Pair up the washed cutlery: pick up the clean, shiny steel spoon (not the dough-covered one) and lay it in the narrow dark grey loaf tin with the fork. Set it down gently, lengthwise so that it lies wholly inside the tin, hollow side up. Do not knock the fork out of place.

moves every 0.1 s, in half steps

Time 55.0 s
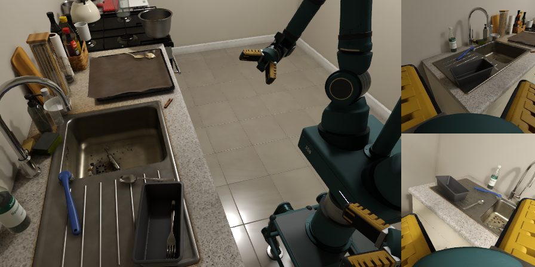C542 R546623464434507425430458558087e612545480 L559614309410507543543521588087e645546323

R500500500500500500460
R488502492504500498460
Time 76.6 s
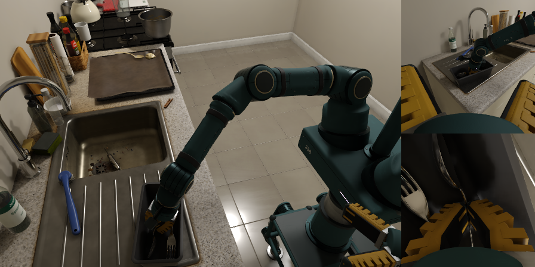C542 R466687356464593489410469530000e537609418 L560614309410507543543521588087e645546323

R500500500500500500500
R500500500
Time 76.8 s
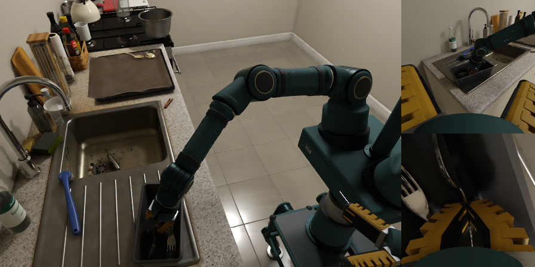C542 R467687356464593489410469530003e537608418 L559614309410507543543521588087e645546323

hold
hold
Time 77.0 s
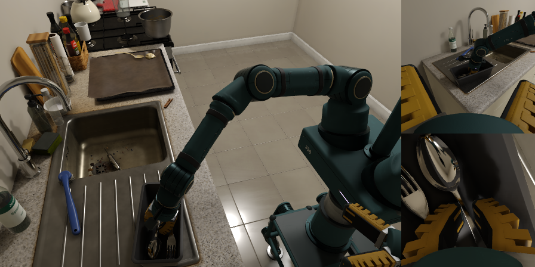C542 R466687356464593489410469530014e537608418 L559614309410507543543521588087e645546323

hold
hold
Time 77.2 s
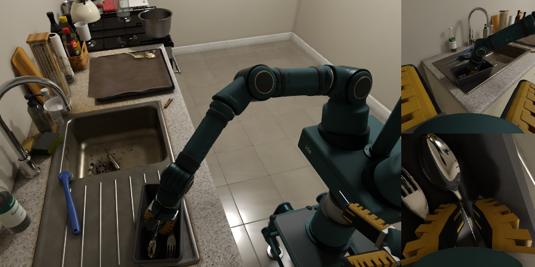C542 R466687356464593489410469530014e537608418 L559614309410507543543521588087e645546323

R502492499
R502484499
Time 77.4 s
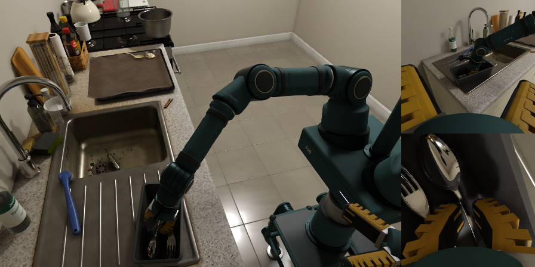C542 R467686356464593489410469530014e537608418 L559614309410507543543521588087e645546323

R504474500
R506468499
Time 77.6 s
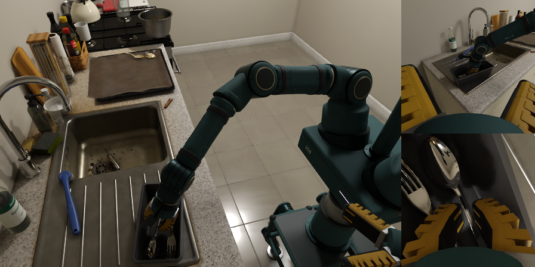C542 R467683356464593489410469530014e538606419 L559614309410507543543521588087e645546323

R509454501
R512440502500500500540
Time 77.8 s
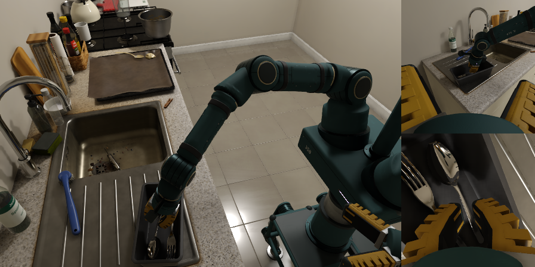C542 R468677356464593489410469530014e538603420 L559614309410507543543521588087e645546323

R515426504500500500540
R519416505500500500540e520440516
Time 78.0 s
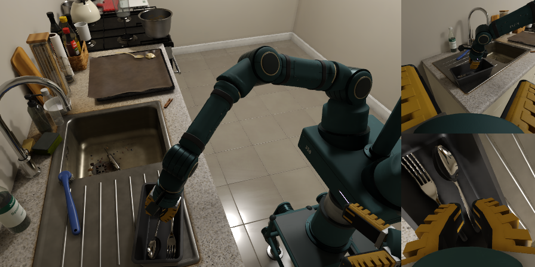C542 R470668356464593489410469530018e540597422 L559614309410507543543521588087e645546323

R527410508499500498540e525434518
R534416509501500497532e525438524
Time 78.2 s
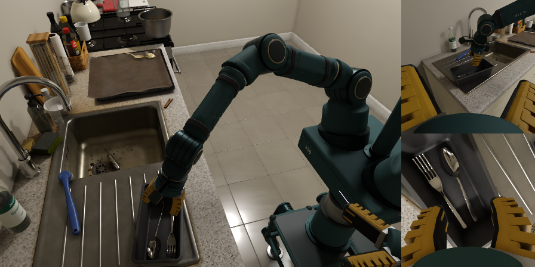C542 R473658357464593488410469530055e542590424 L559615309410507543543521588087e645547323

R539428514502500499500
R539442516
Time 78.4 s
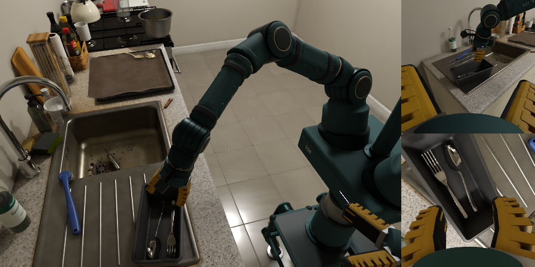C542 R477653358464593489410469530055e545583427 L559614309410507543543521588087e645546323

R537456515
R532470513
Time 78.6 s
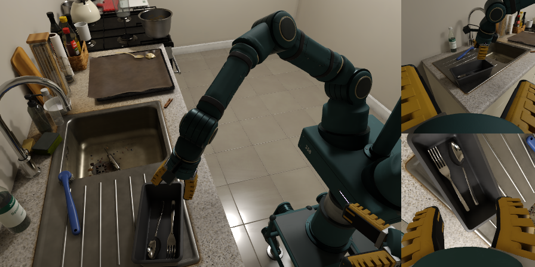C542 R481647360464593489410469530061e548578430 L559614309410507543543521588087e645546323

R518486507
hold
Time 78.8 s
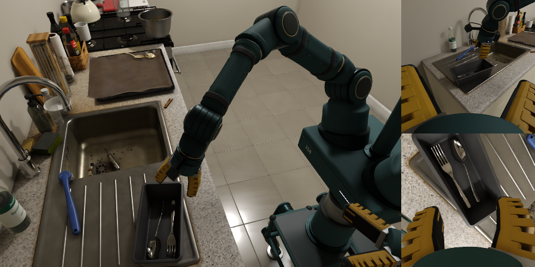C542 R483645361464593489410469530061e549575431 L560614309410507543543521588087e645546323

hold
hold
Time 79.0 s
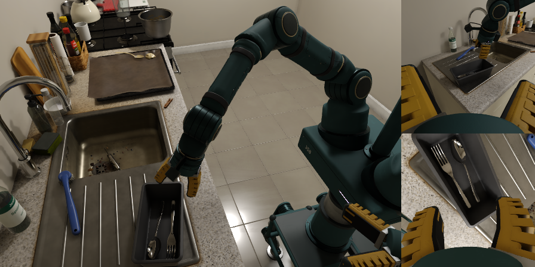C542 R483646361464593489410469530061e549576431 L559615309410507543543521588087e645546323

hold
hold
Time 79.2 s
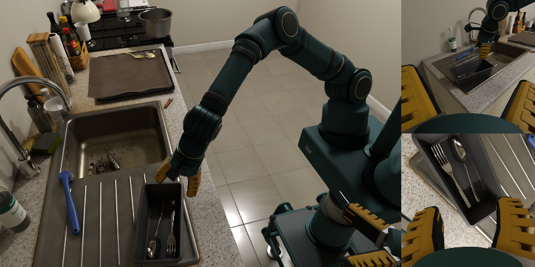C542 R483646361465593489410469530061e549576431 L560614309410507543543521588087e645546323

hold
hold
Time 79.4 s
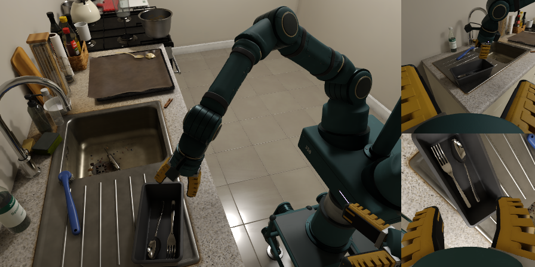C542 R483646361465593489410469530061e549576431 L559614309410507543543521588087e645546323

hold
hold
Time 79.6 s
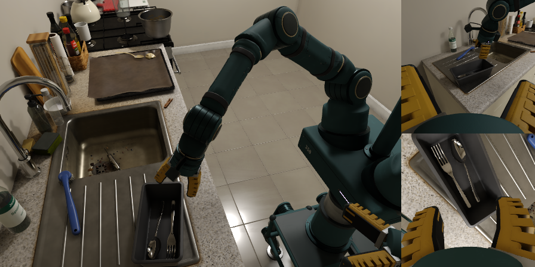C542 R483646361465593489410469530061e549576431 L559614309410507543543521588087e645546323

done
